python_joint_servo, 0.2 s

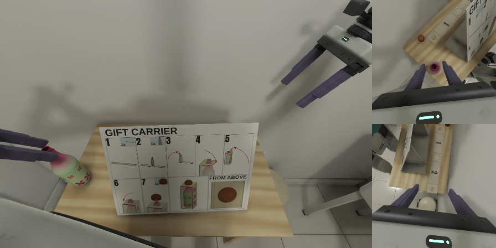R joints 89 21 -59 35 -90 107 -87, 606 -197 285, -11 41 -90, 97 25 0, 100. L joints 85 131 -88 132 -76 62 -27, 270 451 206, 41 -20 -89, -42 -91 0, 56. Torso joints 392. Base. Head 15 49. Camera 146 20 578, 64 17 -75, 26 -97 0
right.servo_j([1.555, 0.366, -1.021, 0.616, -1.577, 1.868, -1.511])
right.gripper.move(0.100)
left.servo_j([1.478, 2.283, -1.531, 2.304, -1.329, 1.077, -0.477])
left.gripper.move(0.056)
torso.move(0.392)
base.move(0.000, 0.000, 0.000)
head.move(0.259, 0.851)

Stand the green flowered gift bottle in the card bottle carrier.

left.servo_j([1.471, 2.281, -1.563, 2.305, -1.351, 1.045, -0.480])
head.move(0.256, 0.850)
